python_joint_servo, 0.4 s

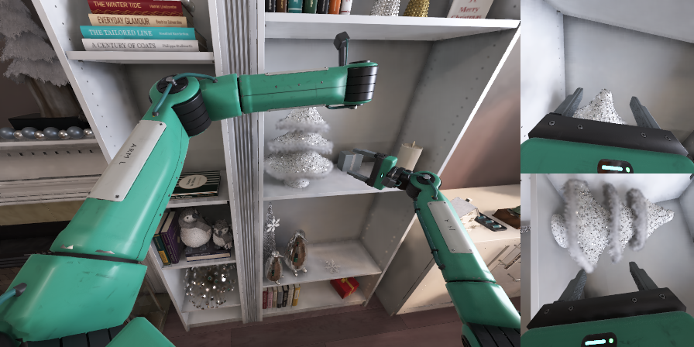R joints 62 5 -27 58 -82 51 -149, 841 29 1232, 38 93 1, 0 -1 100, 82. L joints 122 21 -102 80 -148 93 86, 785 190 1494, 82 58 -5, 58 -82 0, 90. Torso joints 712. Camera 137 44 1528, 76 42 -49, 48 -88 0
right.servo_j([1.083, 0.094, -0.464, 1.013, -1.432, 0.889, -2.603])
right.gripper.move(0.082)
left.servo_j([2.125, 0.359, -1.786, 1.403, -2.587, 1.626, 1.498])
left.gripper.move(0.090)
torso.move(0.712)

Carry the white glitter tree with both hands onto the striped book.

right.servo_j([1.092, 0.094, -0.467, 1.012, -1.433, 0.888, -2.594])
left.servo_j([2.131, 0.358, -1.782, 1.397, -2.583, 1.624, 1.489])
torso.move(0.671)
